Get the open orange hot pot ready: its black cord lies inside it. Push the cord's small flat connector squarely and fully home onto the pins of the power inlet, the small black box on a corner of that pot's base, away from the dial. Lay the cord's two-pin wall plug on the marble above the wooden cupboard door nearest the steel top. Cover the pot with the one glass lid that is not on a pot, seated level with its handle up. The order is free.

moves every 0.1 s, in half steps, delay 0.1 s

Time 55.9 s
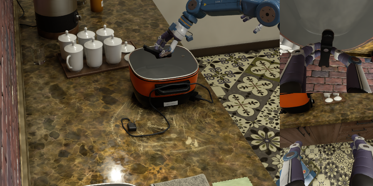C534 R635751766422561485482502598126t500425646i512574647m488574647e749669752 L521739676438577483528501404021t500518644i512480647m488479647e625675635

Lt500491497i500508498m500509498
L519514485497500497500t500501500i500499500m500499500
Lt500503500i500497500m500497500
Lt500505500i500495500m500495500
Lt500512500i500489499m500490499
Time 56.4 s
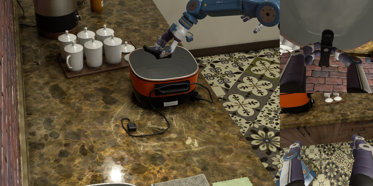C534 R635751766422561485482502598126t500425646i512574647m488574647e749669752 L521739675438576484528502404026t500520645i512478647m488477647e625674635

Lt500512500i500488499
Lt500508500i500489499m500495499
Li500497500m500499500
Li500501500
Lt500500501
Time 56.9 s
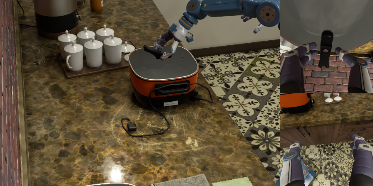C534 R635751766422561485482502598126t500425646i512574647m488574647e749669752 L522740675438577483528501404047t500532645i512467646m488469646e625674635

Li500503500
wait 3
L520490490t500507499i500493500m500493500
L527466491499500499500i500491500
L537446487t500506500i500493500
L548436481500502500500i500497500
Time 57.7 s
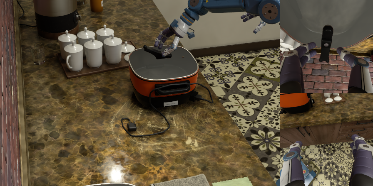C534 R635751766422561485482502598126t500425646i512574647m488574647e749669752 L523734676438576484528502404057t500538645i512463646m488464646e626672634

L559436467
L568440456
L566442456
L558446463
L547456471
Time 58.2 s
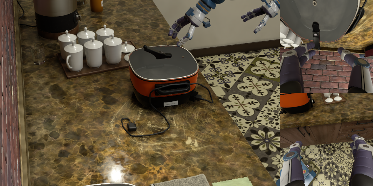C534 R635751766422561485482502598126t500425646i512574647m488574647e749669752 L538718667437576484527502404060t500539646i512462646m488463646e641653628

L535468479
L520482487
hold
hold
hold
